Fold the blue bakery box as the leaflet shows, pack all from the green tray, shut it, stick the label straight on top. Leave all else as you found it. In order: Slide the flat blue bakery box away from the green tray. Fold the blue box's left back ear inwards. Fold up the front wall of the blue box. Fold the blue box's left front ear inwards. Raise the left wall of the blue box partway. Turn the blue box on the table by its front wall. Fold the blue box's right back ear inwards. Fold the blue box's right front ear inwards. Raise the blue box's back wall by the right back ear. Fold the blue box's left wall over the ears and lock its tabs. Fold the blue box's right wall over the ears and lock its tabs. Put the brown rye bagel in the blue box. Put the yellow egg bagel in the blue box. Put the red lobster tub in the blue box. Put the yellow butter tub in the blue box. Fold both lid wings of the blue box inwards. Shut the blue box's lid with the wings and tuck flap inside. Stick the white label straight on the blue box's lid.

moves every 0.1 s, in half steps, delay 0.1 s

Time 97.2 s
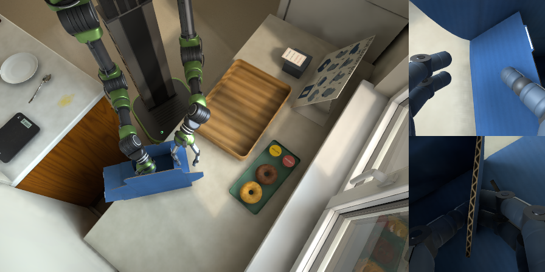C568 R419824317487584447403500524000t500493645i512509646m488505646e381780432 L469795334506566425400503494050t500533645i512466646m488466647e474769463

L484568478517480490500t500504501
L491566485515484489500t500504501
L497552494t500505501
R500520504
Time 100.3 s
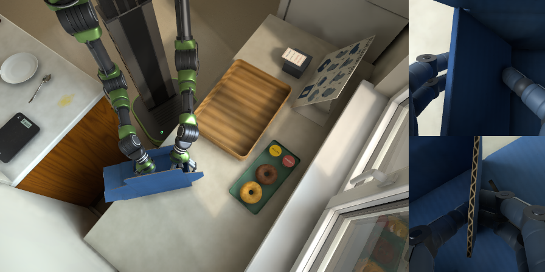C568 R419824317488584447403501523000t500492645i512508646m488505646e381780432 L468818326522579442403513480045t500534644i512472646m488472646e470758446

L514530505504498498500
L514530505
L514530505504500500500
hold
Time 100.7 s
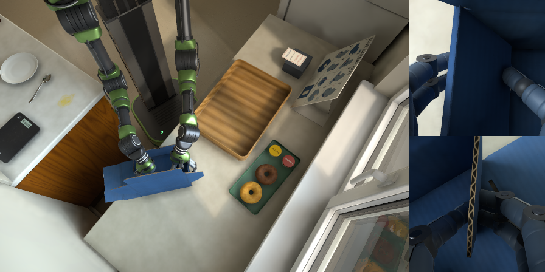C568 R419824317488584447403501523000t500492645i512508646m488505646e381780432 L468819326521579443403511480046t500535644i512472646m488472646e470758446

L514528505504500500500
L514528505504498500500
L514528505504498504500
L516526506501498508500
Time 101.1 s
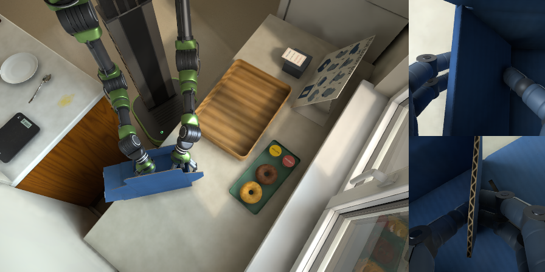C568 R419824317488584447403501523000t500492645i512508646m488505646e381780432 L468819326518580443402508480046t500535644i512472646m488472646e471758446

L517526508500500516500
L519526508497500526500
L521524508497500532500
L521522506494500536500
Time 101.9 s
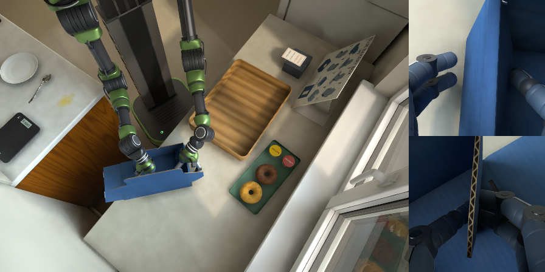C568 R419824317488584447403500523000t500493645i512508646m488505646e381780432 L470821327492578438405476481052t500541645i512472646m488472646e478757446

L518506504493500525500t500486499i500502500
R498520504 L514502503496500516500t500485499m500502500
Lt500484498i500503499m500502500
Lt500483498m500503500
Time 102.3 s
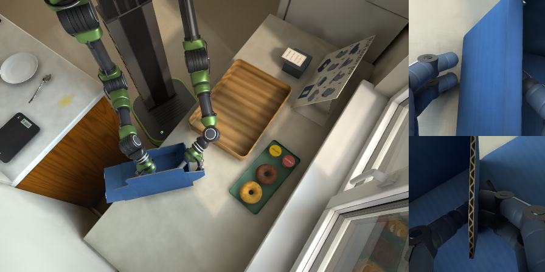C568 R420824317488584447403500523000t500492645i512507645m488505646e381780432 L471822327480574436410460482051t500541646i512473646m488473646e482755444

Lt500483497i500503499m500503499
Lt500482497m500503499
Li500503499
Lt500482497m500502500
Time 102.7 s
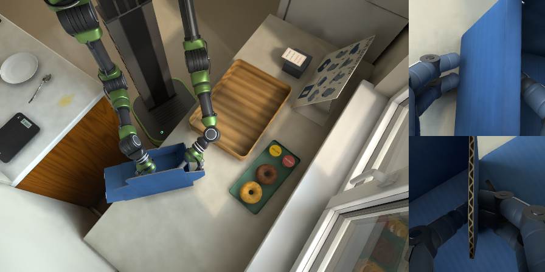C568 R420824317488584447403501523000t500492645i512507645m488505646e381780432 L471822327479574436411459482045t500539645i512476645m488476645e482755444

Lt500482496i500503499m500503499
L508500501501498490500t500481496
L504500500504498478500t500480496i500502500m500504499
L502500500505498466500t500480496i500502500m500505499
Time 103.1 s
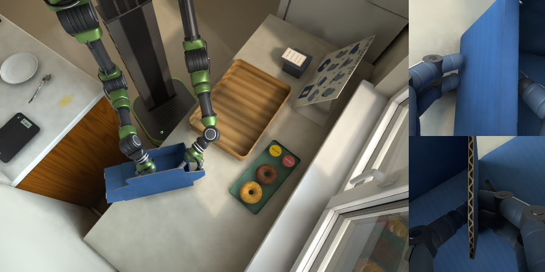C568 R420824317488584447403501523000t500492645i512507645m488505646e381780432 L471822327481575437410462482042t500537645i512479644m488477645e482755444

L500502500508498461500i500503500
L498504500508498459500t500481495i500503499m500506498
L496506500508500457500i500504499m500507498
L500508500505500472500t500482496i500505498m500508498
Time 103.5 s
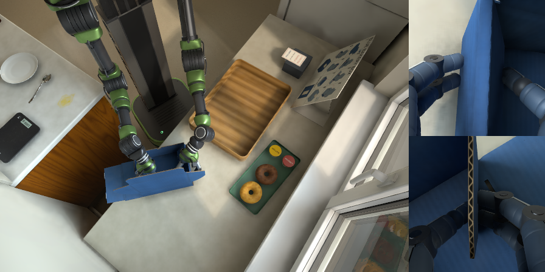C568 R420824317488584447403501523000t500492645i512507645m488505646e381780432 L470821327497579439404481480037t500532644i512479645m488477645e478758446

L508510503502500496500i500507497m500509497
L514510505498500520500i500510497m500510497
L517512506495500532500t500483496
L519510506492498535500t500481495m500510497
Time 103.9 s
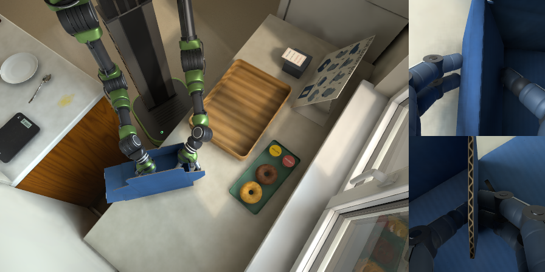C568 R420824317488584447403501523000t500492645i512507645m488505646e381780432 L470821327497580440404482481035t500532644i512480644m488478644e476758446

L519510506492498537500t500479494m500510497
L518508506495498532500t500477494
L516504504t500475493
Lt500474492m500509498
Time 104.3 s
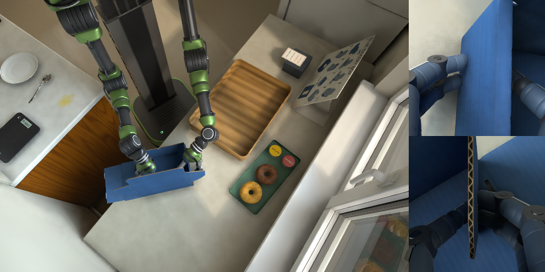C568 R420824317488584447403501523000t500492645i512507645m488505646e381780432 L471822327483576437409464482035t500534645i512484643m488480643e481756444

Lt500472491m500510498
Li500505498
Lt500471490m500511497
L510504503500498500500t500470490i500506498m500512497
L506504503501498488500t500469489
L502502502504498476500i500507498m500513496
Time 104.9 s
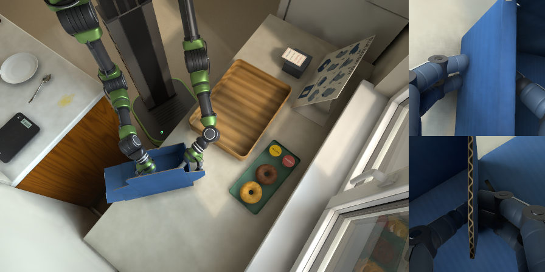C568 R420824317488584447403501523000t500492645i512507645m488505646e381780432 L471822327481575437409462482034t500533645i512484643m488480643e481755444

L500502502505498466500t500468488
L498504502508498463500i500509496m500514495
L496504502508498461500i500511496m500515495
L496506502507500467500t500472491i500513495
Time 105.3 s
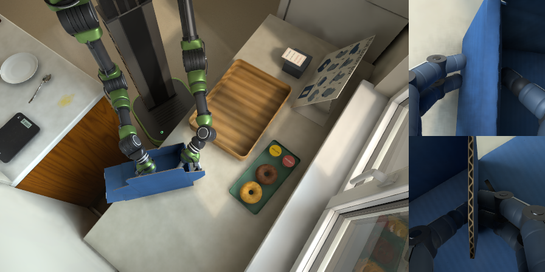C568 R420824317488584447403500523000t500492645i512507645m488505646e381780432 L471821327494579439405477481032t500530643i512482644m488480644e478757446

L502508502503500486500t500474491i500515494m500516494
L510508505499500510500t500476492i500517493m500517493
L516510506495500526500m500518493
L519510506493500533500
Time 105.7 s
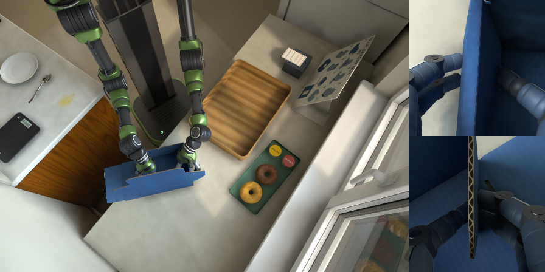C568 R420824317488584447403500523000t500492645i512507645m488505646e381780432 L470821326501580440403486480031t500528643i512480644m488479645e476758446

L519508506492500537500
L521508506492500535500t500473491i500513495m500516495
L518506506495500526500t500471490i500510496m500514495
hold
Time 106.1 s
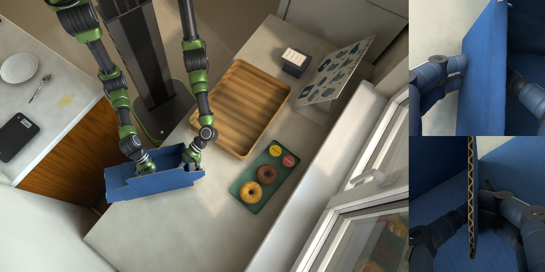C568 R420824317488584447403500523000t500492645i512507645m488505646e381780432 L471821327485576437407467482031t500531644i512485642m488481643e480756445

Lt500469488i500507497m500512496
hold
hold
L506504505501498492500
L502504502504498478500
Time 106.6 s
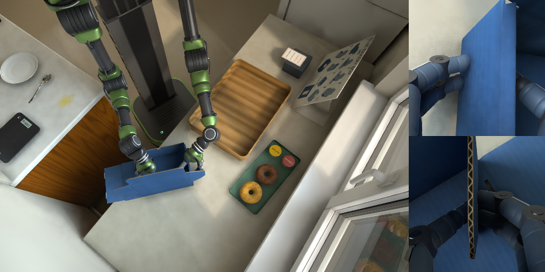C568 R420824317488584447403501523000t500492645i512507645m488505646e381780432 L472822327481575437409463482031t500532645i512486642m488481643e482755444

L498504502505498468500
L494504501508498463500
L494506501508498461500t500472490i500510497m500513496
L494508501508498465500
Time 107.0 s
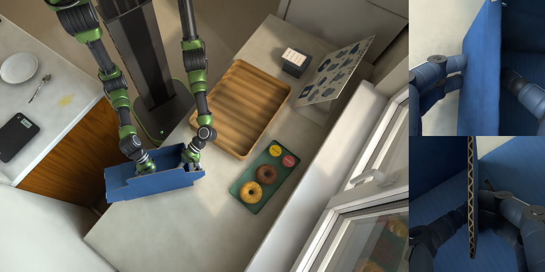C568 R420824317488584447403500523000t500492645i512507645m488505646e381780432 L471821327493579439405477481030t500529643i512483643m488480644e478757446

L500508504504498484500t500476492i500514494m500516494
L508510505499500508500i500516493
L514512505495500526500
L517510508495502534500
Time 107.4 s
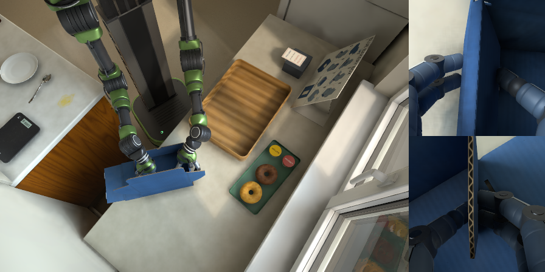C568 R420824317488584447403500523000t500492645i512507645m488505646e381780432 L470821326502580440403487479029t500526642i512480644m488479644e476758446

L519510508492500535500
L521508508492500535500i500513495
L518508506495500528500
Lt500472490i500509497m500513496
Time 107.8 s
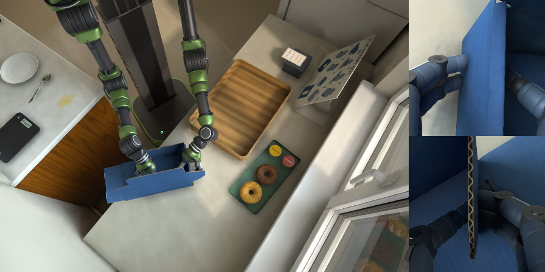C568 R420824317488584447403500523000t500492645i512507645m488505646e381780432 L471821327486576437407468482029t500530644i512485642m488481643e480756445

Lt500470489i500506498
hold
hold
hold
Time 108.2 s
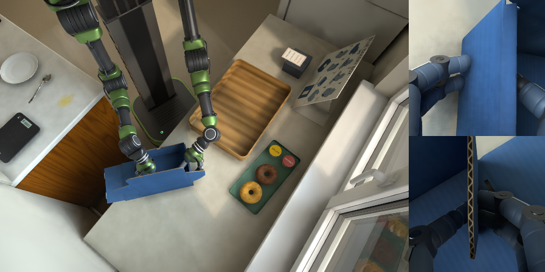C568 R420824317488584447403501523000t500492645i512507645m488505646e381780432 L472822327481575437409462483030t500531645i512486642m488482643e482755444

R496516502 L508504505501496494500
R496512502 L506502505503496486500
R496510502 L504502504504496478500
R496506502 L502502504505496474500
R498502502 L502504504505496472500t500472489i500508498
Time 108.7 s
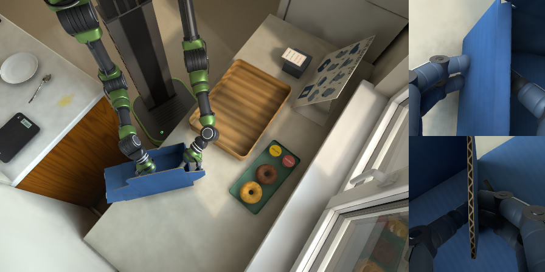C568 R419824317488584448403500523000t500492645i512507645m488505646e381780432 L472821327487577438407469481029t500530644i512485642m488482643e480757445

R498500502 L501504506507496473500i500509497
R498500502 L499504506507498473500t500475491i500511496m500514495
L497506506507498471500t500477492
L497504506505500472500t500479493i500512495m500514495
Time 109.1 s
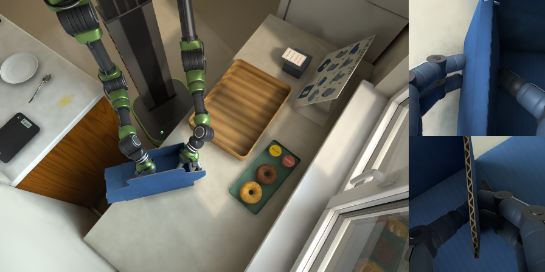C568 R419824317488585448403500523000t500492645i512506645m488506646e381780432 L471821327499580440404483479028t500527643i512482644m488480644e477759447

Rt500520489i500487494m500482491 L497504506505500474500t500485496i500509497m500510497
L497500506504500476500t500496499i500504499m500504499
L497498506504500478500t500502501i500501500m500499500
L497496506504500478500t500503500i500500499m500498499
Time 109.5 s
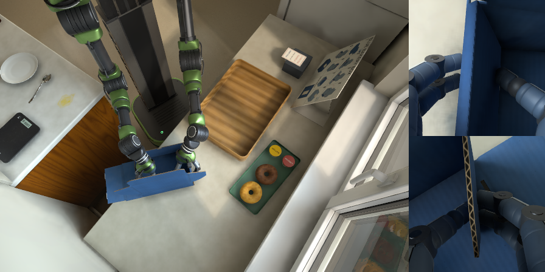C568 R419824317488585448403500523000t500492645i512506645m488506646e381780432 L471820327511580442403497478029t500526642i512480645m488480645e474759448

L497494506504500480500t500501500i500502499m500500499
L495486506502500482500t500501500i500501499m500499500
L493478505500500484500t500503501i500497500m500495501
L487464507497502486500t500507502i500489501m500490502
